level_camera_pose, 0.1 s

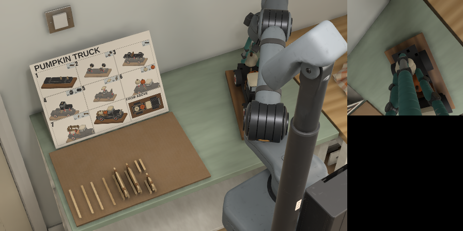R 247 1390 1568, -16 97 21, 92 7 38, 48. Base. Camera 1519, -2 73 68, 100 2 0
R562848642484597521592507538048 B500500500

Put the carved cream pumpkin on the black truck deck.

R562849641485597521593507537034
